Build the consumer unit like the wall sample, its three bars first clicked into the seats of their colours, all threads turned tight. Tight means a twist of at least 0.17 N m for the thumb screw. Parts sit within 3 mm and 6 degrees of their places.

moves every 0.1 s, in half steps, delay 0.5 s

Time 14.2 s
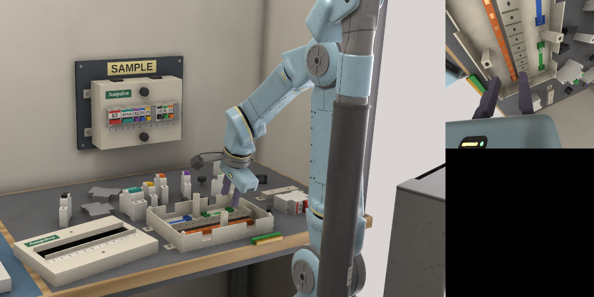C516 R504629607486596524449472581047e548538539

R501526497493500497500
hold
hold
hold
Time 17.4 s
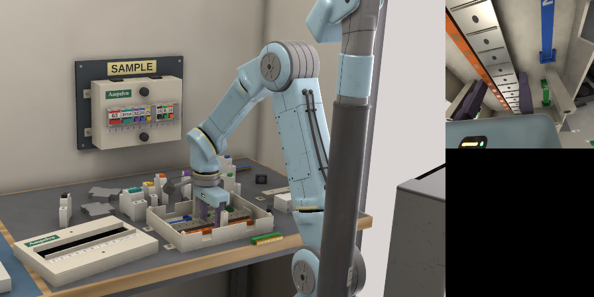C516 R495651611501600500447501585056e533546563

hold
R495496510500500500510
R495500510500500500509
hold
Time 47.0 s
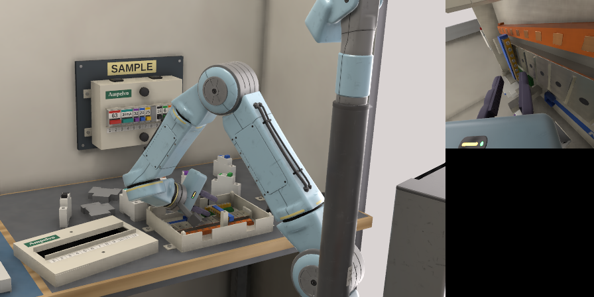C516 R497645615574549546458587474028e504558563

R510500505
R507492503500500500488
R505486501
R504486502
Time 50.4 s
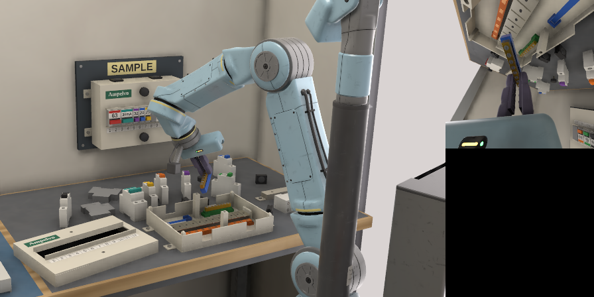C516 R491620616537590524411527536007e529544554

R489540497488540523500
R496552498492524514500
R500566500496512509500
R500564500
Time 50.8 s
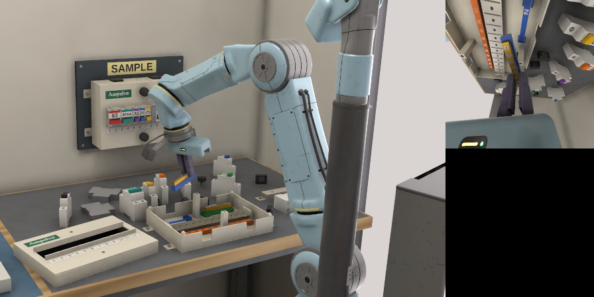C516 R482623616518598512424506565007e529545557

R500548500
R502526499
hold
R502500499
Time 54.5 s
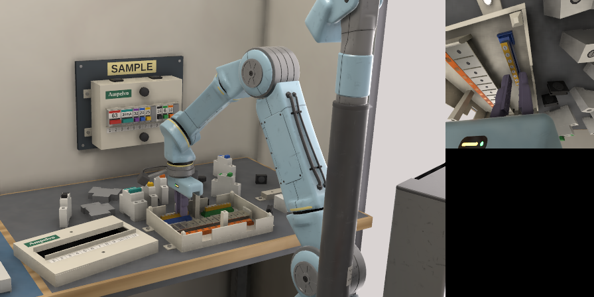C516 R479645616502600499447501585014e525549565

R580490517500466500500
R589496519499464503500
R590498521499464503500
R587502520501464502500
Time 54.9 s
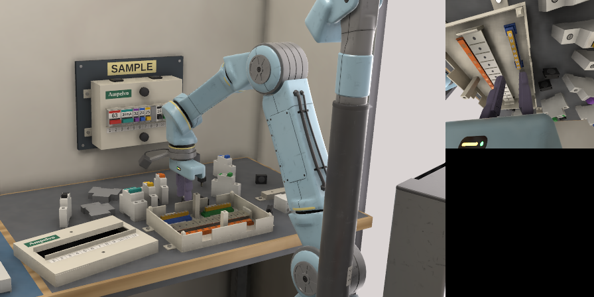C516 R483634616502600500443501582025e531546561

R587502520500462500500
R590506521500462500500
R585512521501464502500
R579520518503464501500
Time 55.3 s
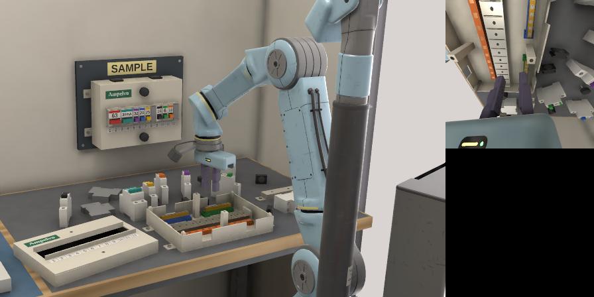C516 R498631619501600500426501567025e538544559

R572530515502466499500
R548538511500474500500
R523538507500484500500
R507524503
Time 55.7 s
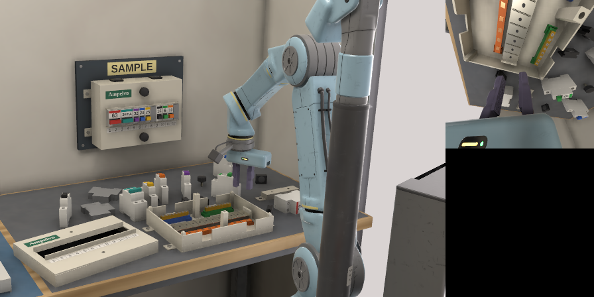C516 R520632624500600500409500541025e546542557

hold
R500500500500500500500
hold
R500500500
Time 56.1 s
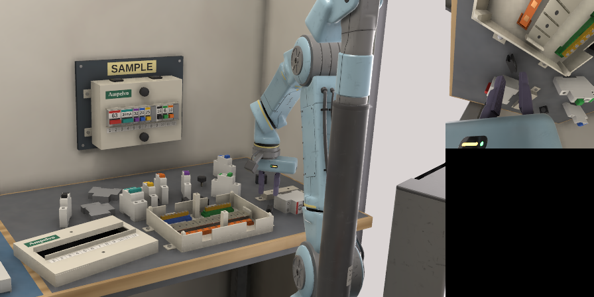C516 R532638627500600501402500522025e549543560

R502502499
R502514499
R503528498
R503530498
R501526497
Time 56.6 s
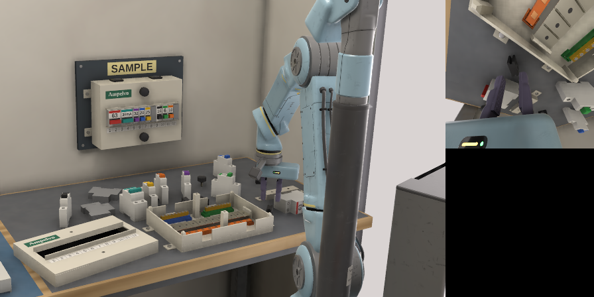C516 R533641627500600501402500519025e549543562

R500520500
R500514500502500499483
R502506499
R503502498
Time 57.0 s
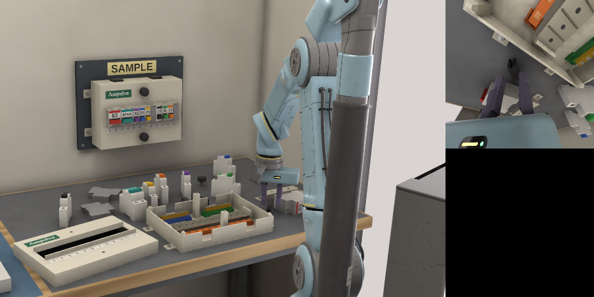C516 R533645627500600501402500518025e548544563

hold
hold
R500500500500500500495
hold
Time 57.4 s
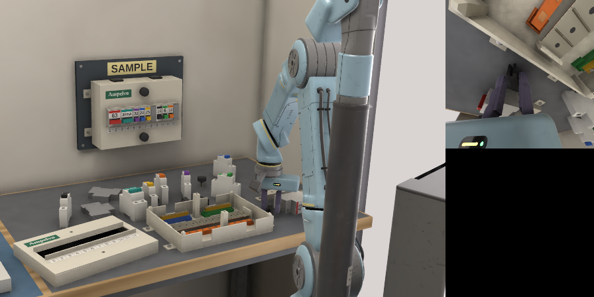C516 R534649627500600501402500519013e548545565

hold
R500492500
R500482500500502500500
R498466497500514500500
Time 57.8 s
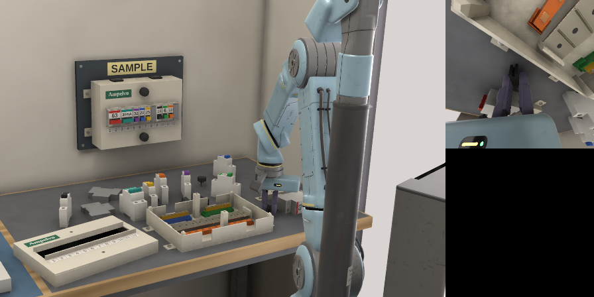C516 R534649627500600501402500519012e548545565

R496450489500530500500
R485440467500544500500
R475442443498552501500
R464462421498558501500
R461482409498562501500
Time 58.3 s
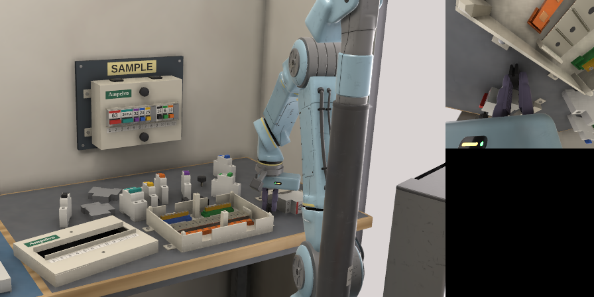C516 R534646627500600501402500520012e548544563

R462498413500556500500
R468506424500548500500
R477514446498534501500
R486520469498522501500
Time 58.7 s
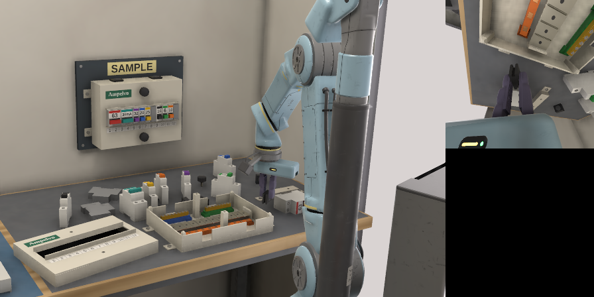C516 R530634618500600502415499553012e549539548

R494514487
R497506495
R500500500500500500500
hold
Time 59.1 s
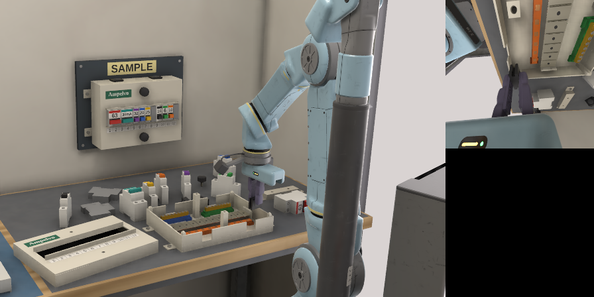C516 R522634600500600502442498581012e551538537

hold
R500500500
R499504498
R499508498498500501500
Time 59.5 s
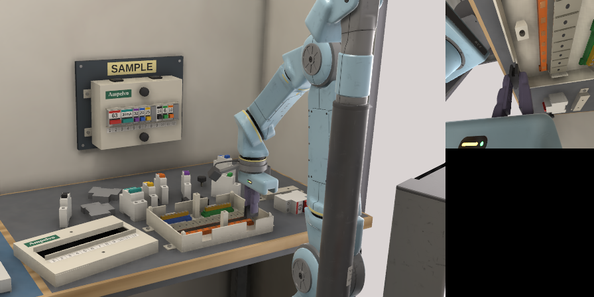C516 R521636597500600501447499585012e551538537

R499512498
R500514500498500501500
R500516500
R500520500
R500522500
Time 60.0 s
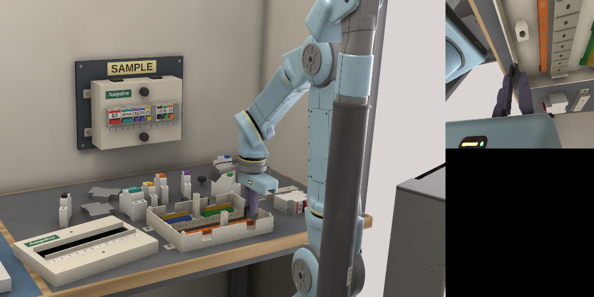C516 R521637597499600501447499585012e551538538

R497524499
R498520501
R498518501
R498512501
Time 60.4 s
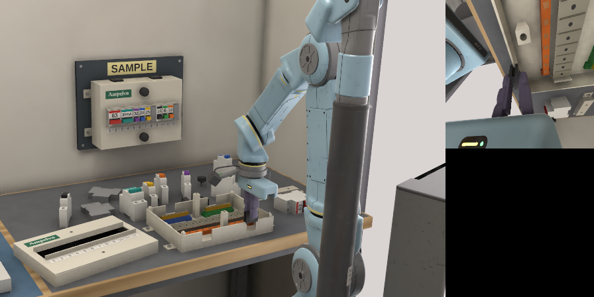C516 R521640597499600500447499585012e550538540

hold
hold
R497502502500500500510
R497502502500500500507
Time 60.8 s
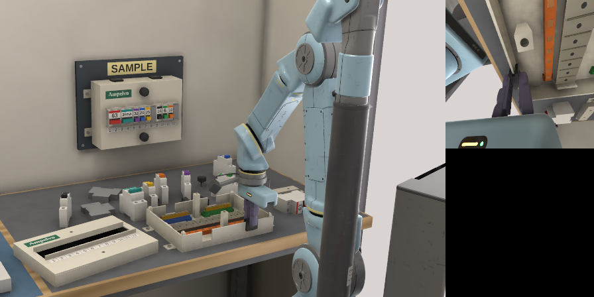C516 R521645597499600500447500585012e548539543

hold
hold
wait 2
R501498502
hold
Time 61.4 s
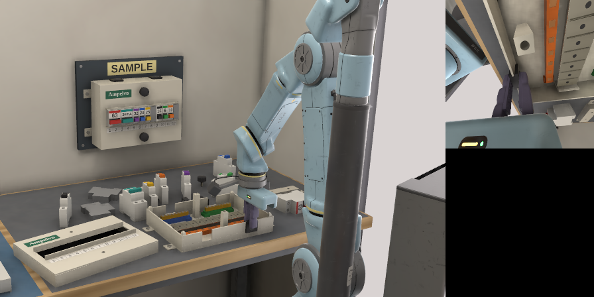C516 R521646597499600500447500585013e548539544

R500500500
hold
hold
R500480500
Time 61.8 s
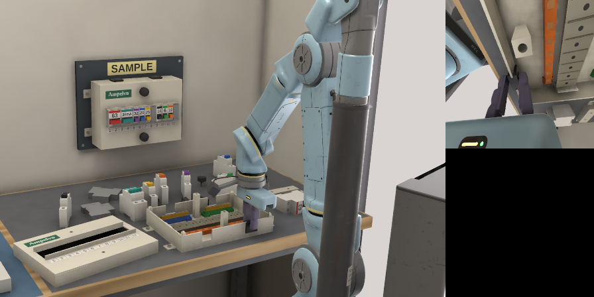C516 R520646597499600500447500585019e548539544

R498458501500498500506
R492446507501484502500
R482446516500468500500
R462452534500452500500
R443460553500440500500
R430472566502436499500
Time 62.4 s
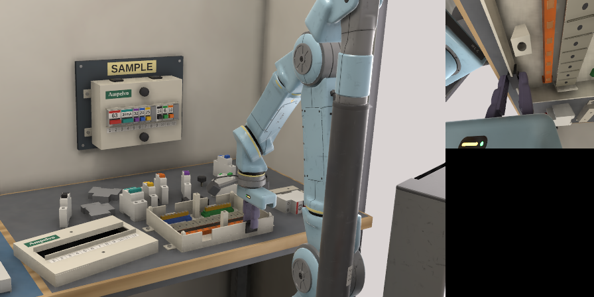C516 R520643597499600500447500585019e549538541

R423484570503434501500e467516573
R421494571501432502500
R425502573500434500500
R421510571500434500500
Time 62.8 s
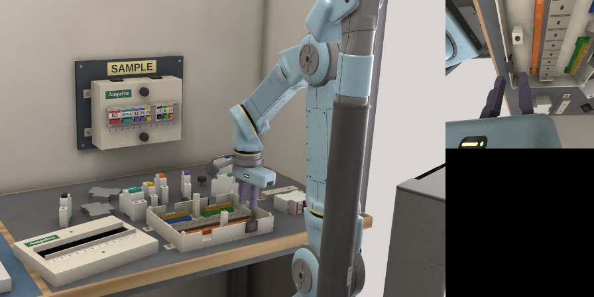C516 R514632603499600500426499567025e548539543

R421518571501432502500
R434532561501438502500
R447544548503446501500
R466548530503460501500
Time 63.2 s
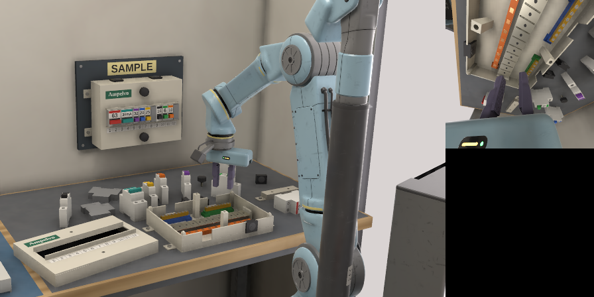C516 R498628618499600500403499523025e540543560

R485544514501474502500
R498526504501486502500
hold
R502500499
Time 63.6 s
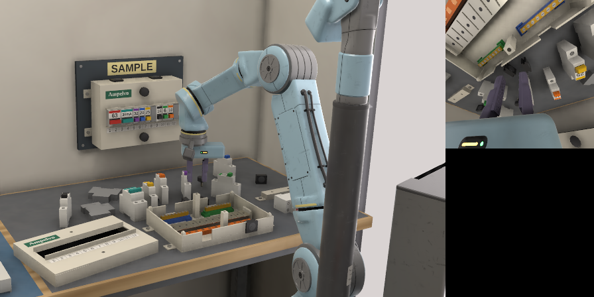C516 R483634632500600500403500475025e531552576

hold
R502504499
R502516499501500497500
R503528501501498497500
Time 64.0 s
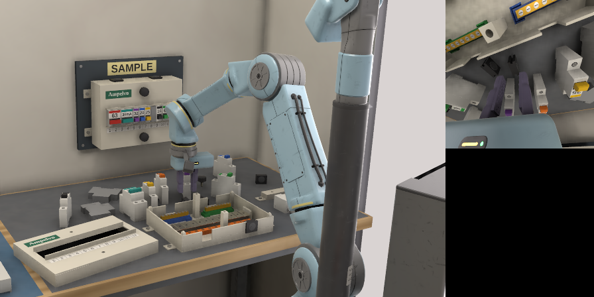C516 R480641635499600501409500458025e530555580

R503530501
R502526499
R500520500
R500514500500500500483
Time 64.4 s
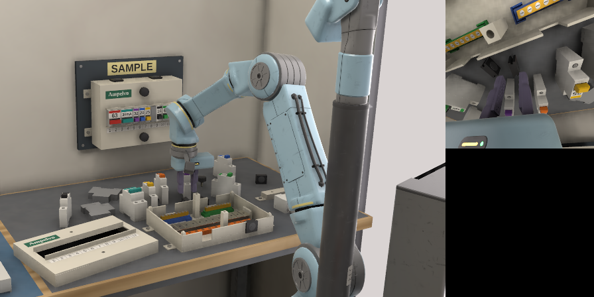C516 R480641635500600501409500459025e529555580

R503508501
R504502502
hold
hold
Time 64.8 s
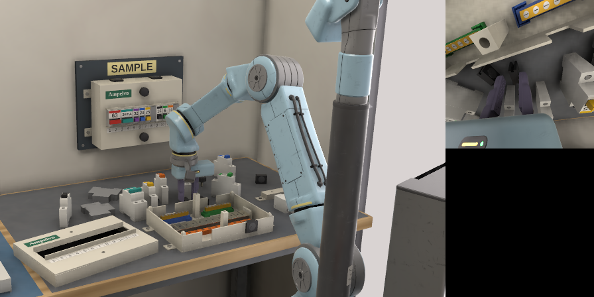C516 R480648635501600501409501458025e528557582

hold
R500492500500500500492
R499484498500502500500
R499478498500516500500
